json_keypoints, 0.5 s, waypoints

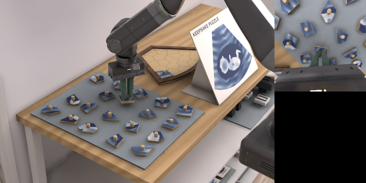R 591 137 52, 0 -1 -100, 41 91 -1, 11. Base. Camera -273 1090 874, 55 -64 -53, -76 -65 1
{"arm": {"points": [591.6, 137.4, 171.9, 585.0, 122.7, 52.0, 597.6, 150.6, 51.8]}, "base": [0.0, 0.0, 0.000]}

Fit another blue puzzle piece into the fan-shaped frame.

{"arm": {"points": [632.4, -48.6, 194.6, 627.1, -57.6, 74.6, 637.7, -40.2, 74.6]}, "base": [0.1, -0.1, 0.000]}
